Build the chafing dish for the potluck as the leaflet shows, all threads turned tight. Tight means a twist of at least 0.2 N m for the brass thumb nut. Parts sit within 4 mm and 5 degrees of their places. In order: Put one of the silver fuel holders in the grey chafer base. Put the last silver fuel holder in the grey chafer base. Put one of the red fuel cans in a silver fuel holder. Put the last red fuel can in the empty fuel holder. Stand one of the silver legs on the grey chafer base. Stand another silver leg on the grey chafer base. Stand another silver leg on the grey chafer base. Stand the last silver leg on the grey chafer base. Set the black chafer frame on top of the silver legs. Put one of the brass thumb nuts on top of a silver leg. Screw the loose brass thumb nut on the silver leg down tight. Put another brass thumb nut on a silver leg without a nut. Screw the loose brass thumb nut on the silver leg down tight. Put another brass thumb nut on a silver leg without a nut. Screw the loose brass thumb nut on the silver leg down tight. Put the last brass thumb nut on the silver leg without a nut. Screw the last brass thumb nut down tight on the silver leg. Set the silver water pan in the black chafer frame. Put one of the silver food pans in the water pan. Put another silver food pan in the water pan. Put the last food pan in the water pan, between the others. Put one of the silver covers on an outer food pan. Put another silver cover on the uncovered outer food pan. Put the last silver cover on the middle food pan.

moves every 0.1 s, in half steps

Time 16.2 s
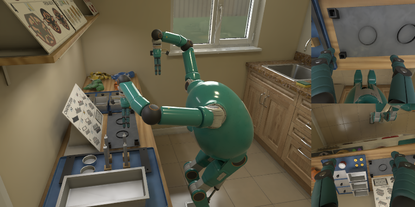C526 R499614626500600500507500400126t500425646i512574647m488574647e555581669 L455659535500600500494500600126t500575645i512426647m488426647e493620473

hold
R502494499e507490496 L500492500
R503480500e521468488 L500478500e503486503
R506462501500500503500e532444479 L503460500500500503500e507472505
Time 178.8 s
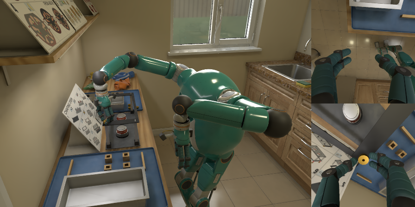C526 R430646507500600500583500445027t500477645i512522646m488522646e460583575 L521642424500600500484500599057t500538645i512463647m488463647e592590403

R499498498498390501500t500499501
R500500500501390502500t500499500i500501500
R500500500501390502500
R500500497500388500500
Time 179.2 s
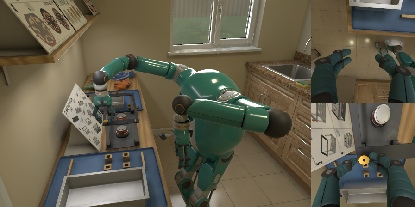C526 R430646507500600500597500524029t500476645i512523647m488523646e459586576 L521642425500600500484500599057t500538645i512463647m488463647e592590403

R500500497498388501500
R502500499498388501500
R501500502500388500500e498504501
R502500499501390502500
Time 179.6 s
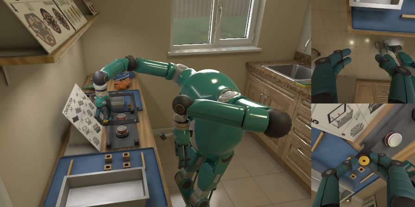C526 R430646507500600500547500588029t500476645i512523646m488523646e459588576 L521642425500600500484500599057t500538645i512463647m488463647e592590403

R502498499500390503500
R502500499498390501500
R501500502500388500500
R501500502500388500500
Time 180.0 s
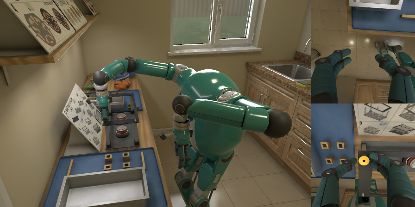C526 R430646507500600500466500594029t500476645i512523646m488523646e458590576 L521642425500600500484500599057t500538645i512463647m488463647e592590403

R500500500500390500500
R500500500500390500500
R501500502498388501500
R501500502498388501500
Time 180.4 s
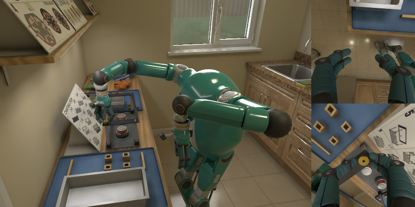C526 R431646507500600499408500538029t500476645i512523646m488523646e457593577 L521642424500600500484500599057t500538645i512463647m488463647e592590403

R501500502501388502500e500500500
R498500501501388502500
R498500501500390500500
R500500503500390500500
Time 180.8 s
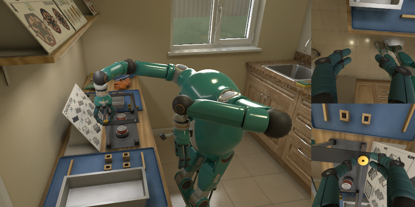C526 R430646507500600500410500457029t500476645i512523646m488523646e457593576 L521642424500600500484500599057t500538645i512463647m488463647e592590403

R500500500498388501500
R500500500498396501500
R498500501500436500500
R498500501500478500500
